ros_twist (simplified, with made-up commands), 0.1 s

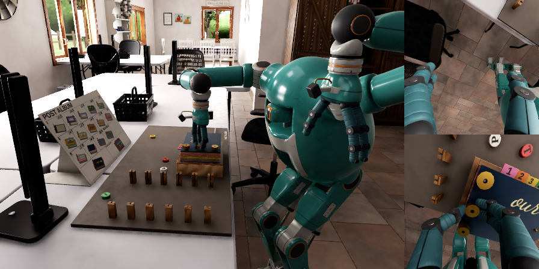R 446 -47 869, 0 1 -100, -2 -100 -1, 16, tips 0 -17 145, 12 15 146, -12 16 146. L 320 424 1053, 0 0 -100, 0 -100 0, 126, tips 0 75 145, 12 -74 147, -12 -74 147. Base. Camera 776 847 1275, -33 -88 -35, -94 35 1

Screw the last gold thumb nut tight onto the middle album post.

right_twist: {linear: {x: 0.005, y: 0.003, z: -0.001}, angular: {x: 0.01, y: 0.01, z: -2.17}}
right_gripper: {position: 0.001}
right_thumb: {thumb_x: 0.000, thumb_y: 0.000, thumb_z: 0.000}
right_index: {index_x: 0.000, index_y: 0.000, index_z: 0.000}
right_middle: {middle_x: 0.000, middle_y: 0.000, middle_z: 0.000}
left_twist: {linear: {x: 0.000, y: 0.000, z: 0.000}, angular: {x: 0.00, y: 0.00, z: 0.00}}
left_gripper: {position: 0.126}
left_thumb: {thumb_x: 0.000, thumb_y: 0.000, thumb_z: 0.000}
left_index: {index_x: 0.000, index_y: 0.000, index_z: 0.000}
left_middle: {middle_x: 0.000, middle_y: 0.000, middle_z: 0.000}
cmd_vel: {linear: {x: 0.000, y: 0.000}, angular: {z: 0.00}}
